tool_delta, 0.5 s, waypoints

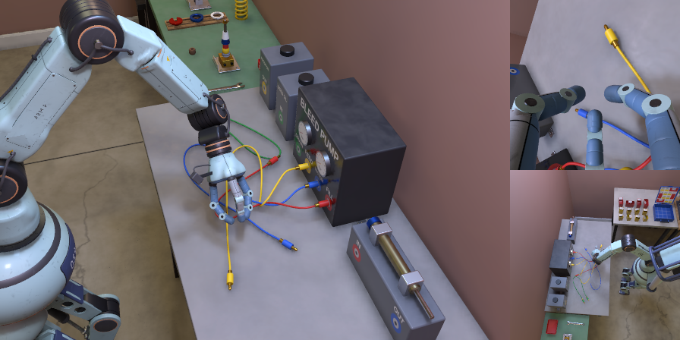R -24 977 847, 30 71 -64, -25 71 66, 25, tips 0 -21 146, 18 10 147, -18 10 147. Base. Camera 1931, 1 70 72, 100 -1 0

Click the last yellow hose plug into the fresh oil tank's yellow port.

R540490542499527525501t500500500i500500500m500500500 B500500500
